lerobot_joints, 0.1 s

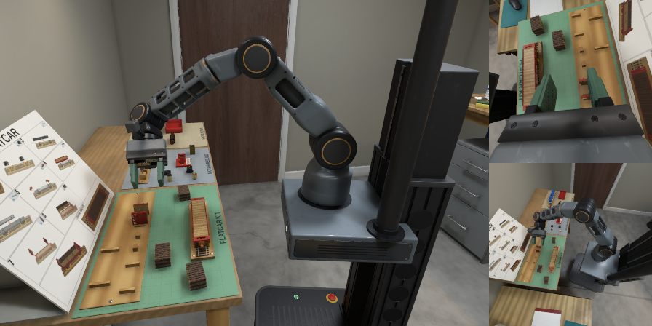R joints -1 37 89 53 79 55, 535 153 116, -19 78 -59, 97 22 -1, 50. Torso joints 462. Base. Camera 274 815 477, 3 -91 -42, -100 -4 1
{"j1.pos": -0.6, "j2.pos": 36.7, "j3.pos": 88.9, "j4.pos": 53.3, "j5.pos": 78.6, "j6.pos": 54.7, "grip.pos": 53, "t1.pos": 462.4, "forward.pos": 0.0, "left.pos": 0.0, "turn_left.pos": 0.0}

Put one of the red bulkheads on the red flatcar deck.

{"j1.pos": 0.3, "j2.pos": 43.8, "j3.pos": 82.0, "j4.pos": 53.3, "j5.pos": 79.0, "j6.pos": 54.0, "grip.pos": 53, "t1.pos": 462.4, "forward.pos": 0.0, "left.pos": 0.0, "turn_left.pos": 0.0}
